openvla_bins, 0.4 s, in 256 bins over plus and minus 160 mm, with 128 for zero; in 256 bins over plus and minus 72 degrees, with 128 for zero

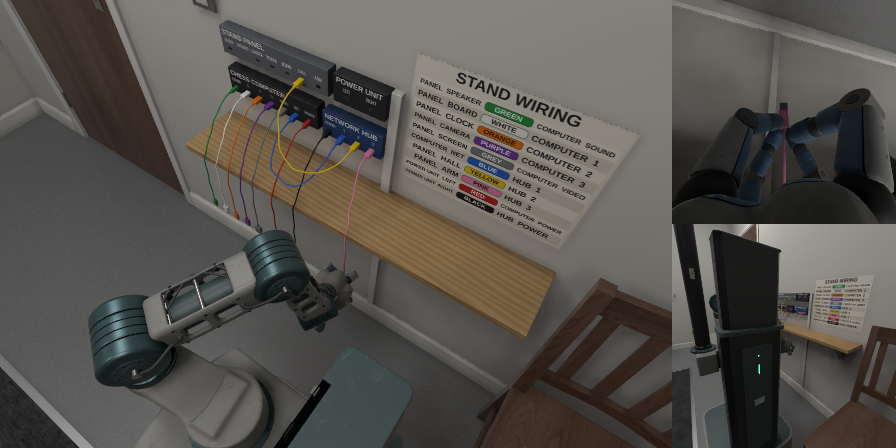R 18 160 1260, 27 -8 96, -50 -87 6, 10, tips 0 -13 157, 21 0 125, 0 16 158, -16 0 158. Base. Camera 1693, 0 -61 -80

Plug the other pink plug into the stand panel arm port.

128 128 128 128 128 128 0 128 128 128 128 128 128 128 125 128 132 128 128 128 128 128
